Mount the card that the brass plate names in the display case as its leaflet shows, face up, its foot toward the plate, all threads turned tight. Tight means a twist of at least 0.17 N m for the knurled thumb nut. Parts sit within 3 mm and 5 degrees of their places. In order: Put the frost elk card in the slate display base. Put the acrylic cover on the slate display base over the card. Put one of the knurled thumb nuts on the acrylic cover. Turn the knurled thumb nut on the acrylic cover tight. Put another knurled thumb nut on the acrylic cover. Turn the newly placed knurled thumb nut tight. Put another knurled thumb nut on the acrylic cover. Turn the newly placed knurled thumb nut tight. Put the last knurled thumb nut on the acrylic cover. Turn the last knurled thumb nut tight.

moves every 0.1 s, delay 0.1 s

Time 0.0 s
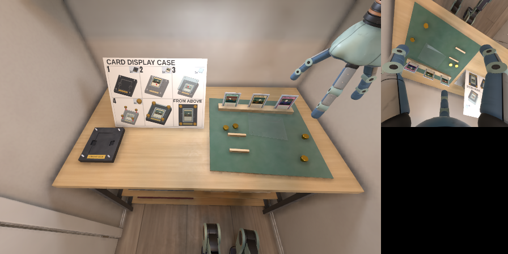C551 R579555325500600501400500508142t500418647i571541647m429541647e553503243

hold
B500502500
B501506500
B501511500
B502517500
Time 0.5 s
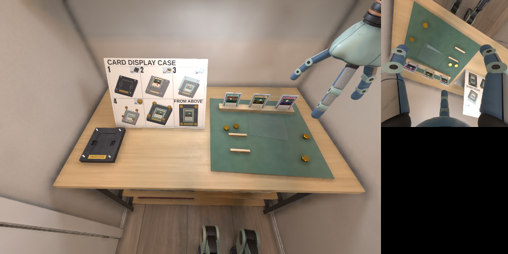C551 R579555326500600501400500508142t500418647i571541647m429541647e553503243

B503523500
B503527500
B503530500
B504533500
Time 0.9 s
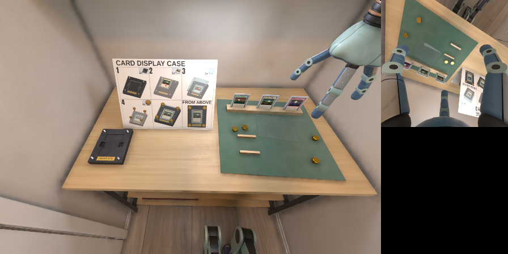C551 R579555325500600501400500508142t500418647i571541647m429541647e554503243

B504534500
B504535500
B504534500
B504533500
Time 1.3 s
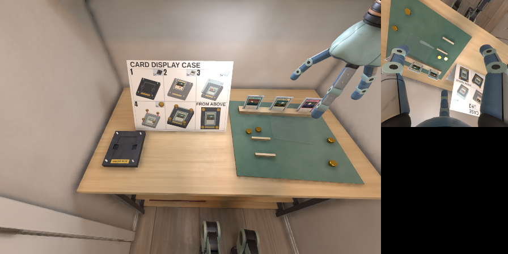C551 R579555325500600501400500508142t500418647i571541647m429541647e555503243

B503531500
B503528499
B503523499
B502518500
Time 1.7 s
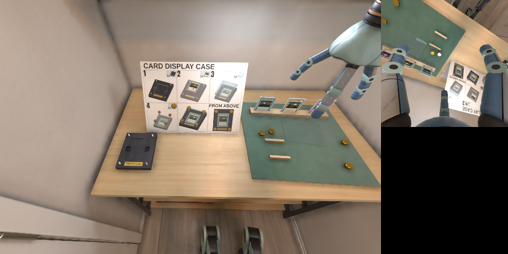C551 R579555325500600501400500508142t500418647i571541647m429541647e554503243

B501513501
B501508500
hold
hold
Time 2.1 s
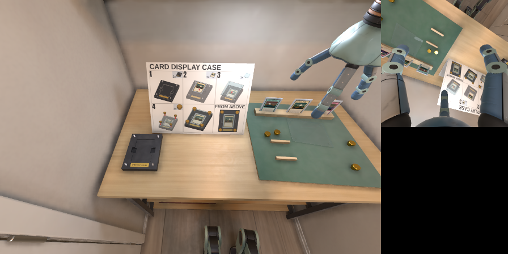C551 R579555325500600501400500508142t500418647i571541647m429541647e553503243

hold
hold
hold
hold
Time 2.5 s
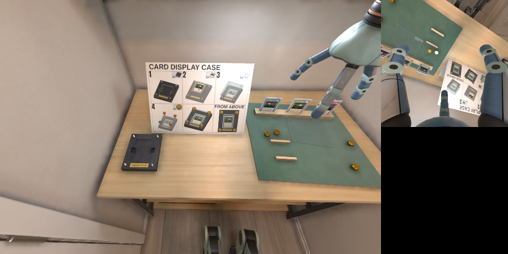C551 R579555325500600501400500508142t500418647i571541647m429541647e553503243

hold
R502502501502504498500t500509500i492495500m508495500
R505505503504509497500t500512500i490494500m510494500
R509508506508515495500t500511500i490495500m510495500
R513511508512521492500t500508499i491495499m509495499
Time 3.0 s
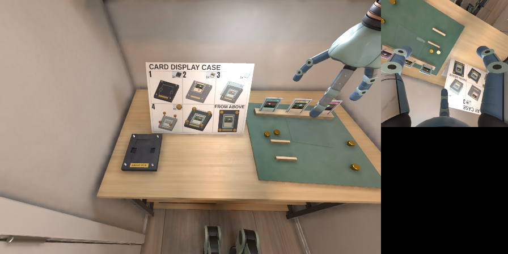C551 R581556326502600504401502514131t500426647i564537647m436537647e552502242

R514513509515524492500t500506500i497498500m503498500
R516515510517526493500t500505500i497498500m503498500
R517516511519526495500t500498501i495497501m505497501
R518516512520525496500t500509502i479488500m521488500
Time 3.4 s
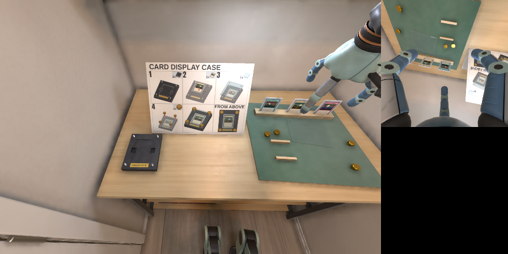C551 R587562331517596521413505549115t500435647i557533647m443533647e550501236

R519517512521525498500t500502500i499499500m501499500
R519517512522525500500t500513499i487493499m513493499
R519517512523523502500t500497498i510506499m490506499
R519518513524522504500
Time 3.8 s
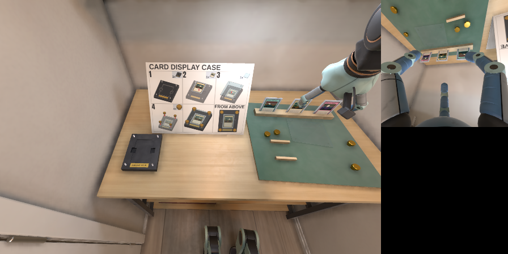C551 R596569337531586540438487577096t500441648i547527648m453527648e548501231

R519519513524521507500
R519519513524519508500t500498500
R519519513524518510500
R519518513523516512500
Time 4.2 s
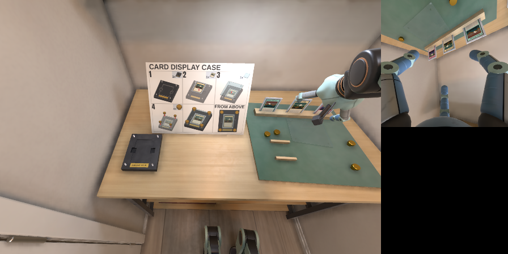C551 R605576343539572557467453582109t500437646i554531647m446531647e549501233

R518519514523514515500
R517521514524513517500
R518521514524512519500
R517520514523510521500
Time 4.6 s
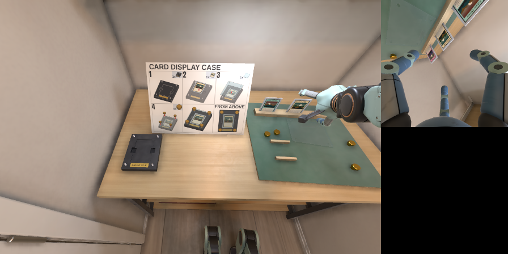C551 R612585350539558571498423564110t500437647i555532647m445532647e552502241

R515521515521508522500
R515521515521506523500
R513521514520504525500
R512521514519503526500
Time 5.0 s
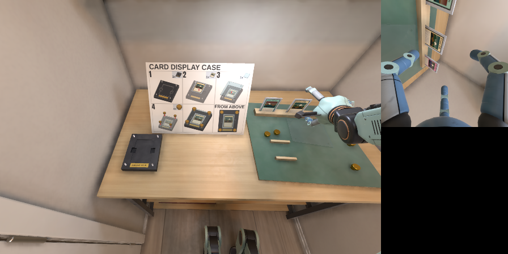C551 R619593357531545584533412534110t500437647i555532647m445532647e561506254

R510520514518502527500
R508520514517500527500
R507519513516499525500
R505516511513498522500
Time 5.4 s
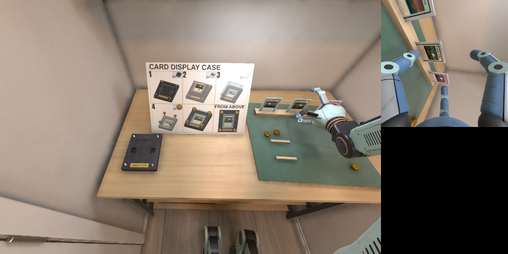C551 R623602364518531594568428511110t500437647i555532647m445532647e574515267

R503513509510497518500
R502510507508497514500
R501506504505498508500
R500502501502499503500
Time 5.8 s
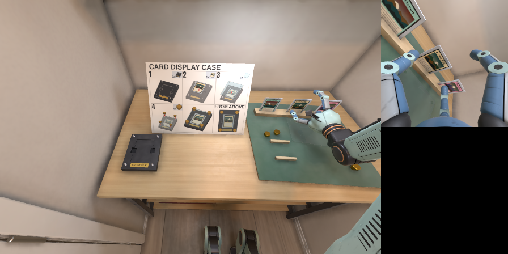C551 R624607368507519598586449504110t500437647i555532647m445532647e584523275

hold
R500500500
hold
R500500505
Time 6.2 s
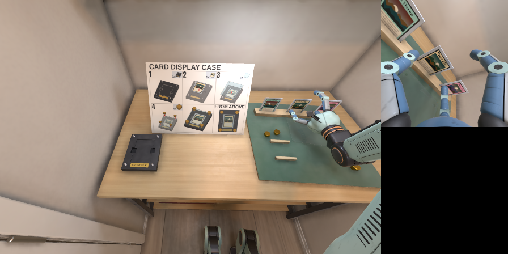C551 R624608369506517598587451504110t500437647i555532647m445532647e585525276

R500500511
R501501518500501499500
R502502524
R501503522
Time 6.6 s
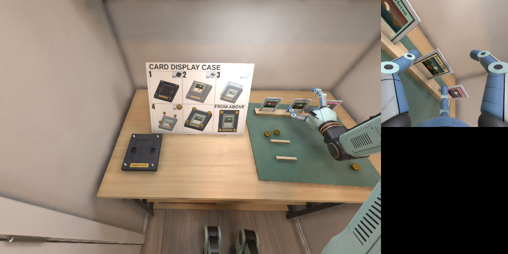C551 R625608375507517598587450503110t500437647i555532647m445532647e585526278

R501502516
R500501508
hold
R500500500
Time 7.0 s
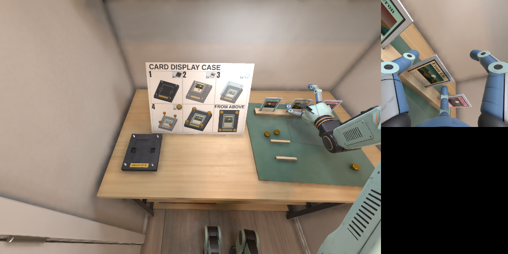C551 R625609381507517598587450503110t500437647i555532647m445532647e585529281

hold
Rt500507500i497498500m503498500
Rt500515500i490494500m510494500
Ri490494500m510494500
Rt500507500i490494500m510494500
Ri490494500m510494500
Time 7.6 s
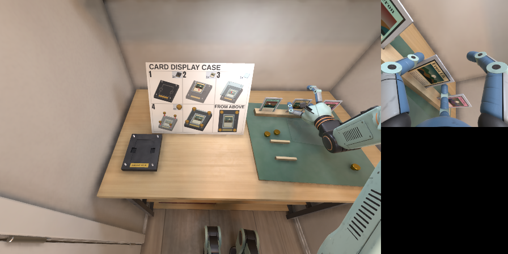C551 R625609381507517598587450503091t500449647i547527647m453527647e585529281

Rt500492500i498499500m502498500
Rt500496500i498499500m503497500
Rt500499500m501498500
Rt500506500i494497499m508496499
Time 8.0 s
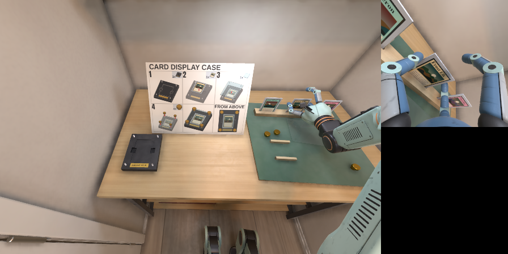C551 R625609381507517598587450503086t500444647i541524647m457525647e585529281

hold
Ri495497499m507496499
Rt500506500i497498500m506494500
R500493500
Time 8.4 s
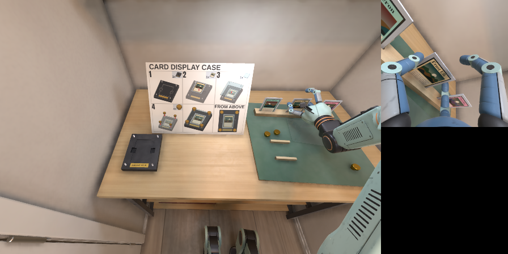C551 R625609381507517598587450503079t500446647i536521646m460525646e585529281

R500485500m505493499
R500477497498502500500
R499470492497503500500
R487477479493506502500
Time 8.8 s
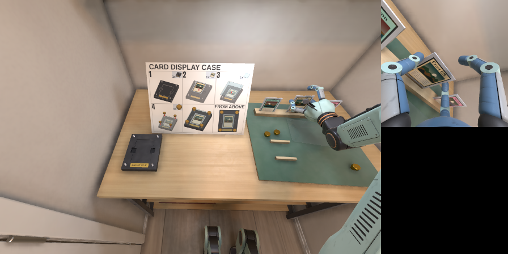C551 R625603380508518598587450502077t500447647i534520646m461525647e582525278

R473489465488508505500
R459497463485507506500m504492499
R450500471486504506500
R444502478486502506500
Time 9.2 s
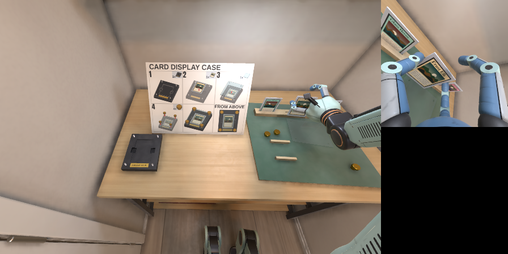C551 R615597368516533593590456501077t500447647i534520646m460525646e568512264

R443503483487500505500
R442502487487498505500
R441502489488497505500
R441503491488497505500
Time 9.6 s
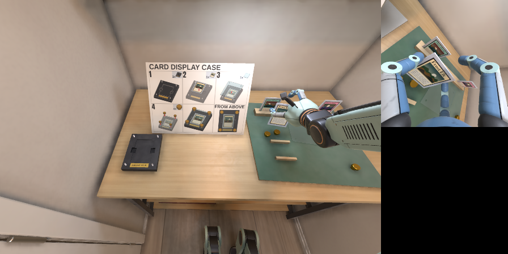C551 R590598359513552585593464508077t500446647i534520646m460524646e556505250

R441504493488496505500
R441504494488496504500
R439504494488495504500
R438505494488495504500
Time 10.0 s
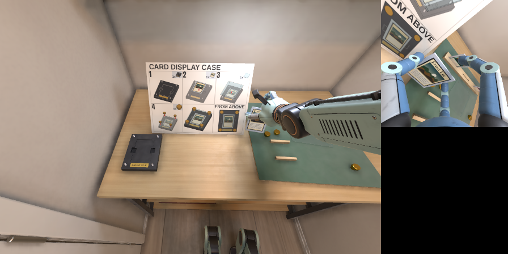C551 R564600355506566574594472518077t500446647i534520646m460524646e552502242

R437506493487495503500
R436506493487494502500
R436505494487494502500
R437504494486495502500
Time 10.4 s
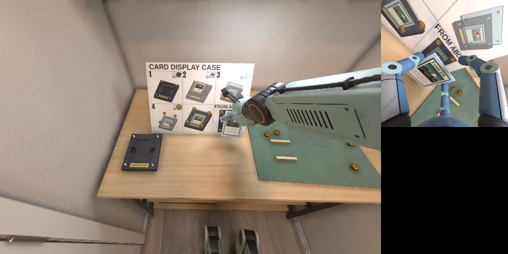C551 R538601351498579561594480529077t500446647i534520646m460524646e552502243

R438504494486495502500
R439505494486495501500
R439504494486496500500
R439504494486496499500
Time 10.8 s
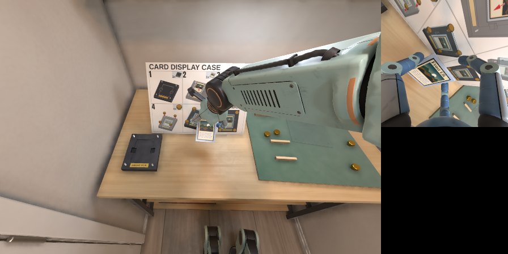C551 R512603348494590544592488538077t500446647i534520646m460524646e547505252

R438505494486497498500
R440505494487498498500
R439505494488498498500
R441507494488498498500
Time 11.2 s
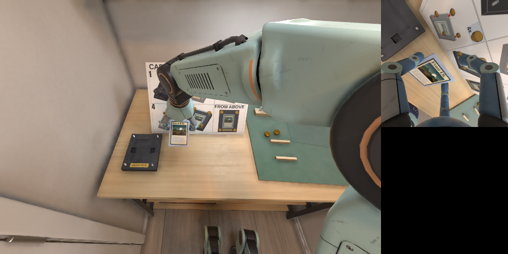C551 R485605344496597524590493544077t500447647i534520646m460524646e535511264

R442511494488499497500
R447518493491500497500
R455525493496500499500
R468524494
